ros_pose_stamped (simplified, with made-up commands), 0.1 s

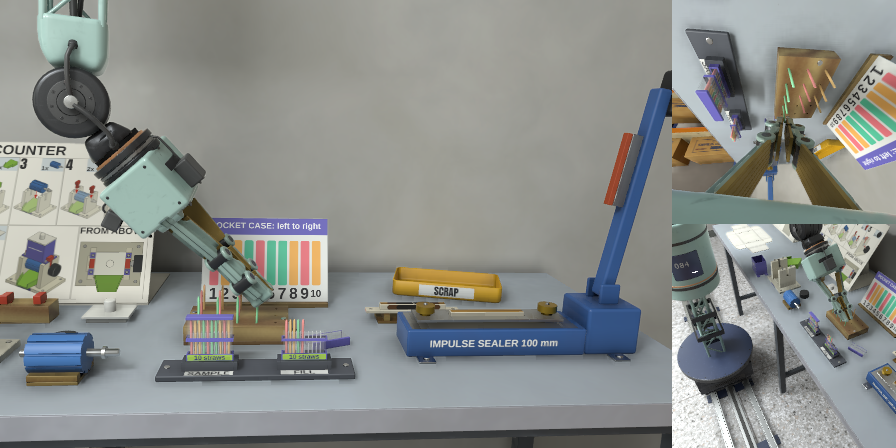R 663 455 83, 65 15 -75, 1 98 20, 4. Camera 698 -339 332, 10 98 -19, 100 -9 3
pose: {position: {x: 0.6629, y: 0.4547, z: 0.0829}, orientation: {x: 0.038, y: 0.934, z: 0.092, w: 0.343}}
gripper: {position: 0.0043}

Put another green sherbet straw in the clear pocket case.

pose: {position: {x: 0.6638, y: 0.4549, z: 0.0808}, orientation: {x: 0.038, y: 0.934, z: 0.092, w: 0.342}}
gripper: {position: 0.0070}
